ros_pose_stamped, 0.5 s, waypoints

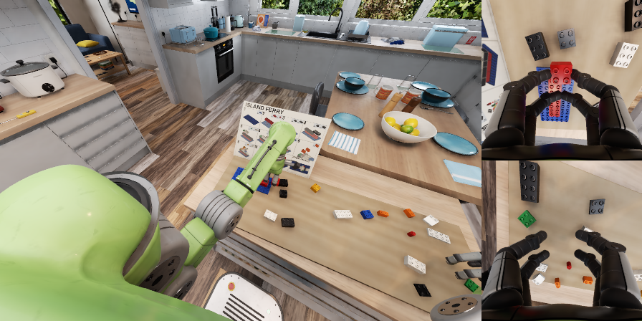R 476 -522 108, 0 0 -100, -38 93 0, 43, tips 18 -30 147, 18 29 147, -18 29 147, -18 -30 147. L 526 105 93, 1 -1 -100, -99 -10 -1, 26, tips 19 20 147, 18 -22 147, -18 -6 142, -18 6 142. Base. Camera 103 35 675, 59 31 -75, 46 -89 0
right_pose: {position: {x: 0.4756, y: -0.5220, z: 0.1080}, orientation: {x: -0.192, y: 0.981, z: 0.002, w: 0.000}}
right_gripper: {position: 0.0434}
right_thumb: {thumb_x: 0.0184, thumb_y: -0.0300, thumb_z: 0.1465}
right_index: {index_x: 0.0184, index_y: 0.0293, index_z: 0.1468}
right_middle: {middle_x: -0.0184, middle_y: 0.0293, middle_z: 0.1468}
right_ring: {ring_x: -0.0184, ring_y: -0.0297, ring_z: 0.1468}
left_pose: {position: {x: 0.5258, y: 0.1049, z: 0.0934}, orientation: {x: 0.742, y: -0.670, z: 0.007, w: 0.002}}
left_gripper: {position: 0.0256}
left_thumb: {thumb_x: 0.0191, thumb_y: 0.0195, thumb_z: 0.1466}
left_index: {index_x: 0.0184, index_y: -0.0220, index_z: 0.1469}
left_middle: {middle_x: -0.0184, middle_y: -0.0060, middle_z: 0.1420}
left_ring: {ring_x: -0.0184, ring_y: 0.0056, ring_z: 0.1419}
base: {forward: 0.0000, left: 0.0000, turn_left: 0.000}

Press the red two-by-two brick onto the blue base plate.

right_pose: {position: {x: 0.4759, y: -0.5221, z: 0.1079}, orientation: {x: -0.192, y: 0.981, z: 0.002, w: 0.000}}
right_thumb: {thumb_x: 0.0184, thumb_y: -0.0301, thumb_z: 0.1464}
right_index: {index_x: 0.0184, index_y: 0.0297, index_z: 0.1469}
right_middle: {middle_x: -0.0184, middle_y: 0.0297, middle_z: 0.1469}
right_ring: {ring_x: -0.0184, ring_y: -0.0301, ring_z: 0.1469}
left_pose: {position: {x: 0.5261, y: 0.2490, z: 0.0876}, orientation: {x: 0.735, y: -0.678, z: 0.000, w: 0.000}}
left_gripper: {position: 0.0106}
left_thumb: {thumb_x: 0.0190, thumb_y: 0.0015, thumb_z: 0.1397}
left_index: {index_x: 0.0174, index_y: 0.0039, index_z: 0.1369}
left_middle: {middle_x: -0.0184, middle_y: 0.0021, middle_z: 0.1380}
left_ring: {ring_x: -0.0184, ring_y: -0.0024, ring_z: 0.1379}
base: {forward: 0.0000, left: 0.0001, turn_left: 0.000}
